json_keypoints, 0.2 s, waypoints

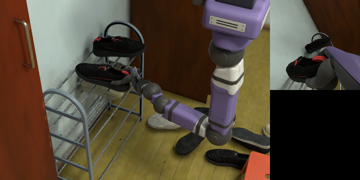R 485 -170 642, 92 11 -37, 12 -99 0, 57, tips 14 6 123, 21 79 123, 4 78 123, -13 80 120, -28 88 105. Base. Camera -167 1093 1819, 30 -68 -66, -91 -42 2
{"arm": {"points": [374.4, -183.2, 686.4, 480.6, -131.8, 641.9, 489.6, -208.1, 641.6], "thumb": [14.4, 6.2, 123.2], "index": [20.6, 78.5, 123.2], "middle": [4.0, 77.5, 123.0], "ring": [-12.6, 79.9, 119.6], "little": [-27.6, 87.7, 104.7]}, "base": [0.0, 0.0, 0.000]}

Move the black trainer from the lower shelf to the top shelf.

{"arm": {"points": [415.9, -183.3, 680.4, 522.1, -138.2, 635.2, 530.0, -199.6, 635.0], "thumb": [14.0, 36.1, 117.3], "index": [20.6, 62.9, 121.4], "middle": [4.0, 62.0, 118.8], "ring": [-11.9, 74.5, 119.0], "little": [-27.6, 85.8, 105.7]}}
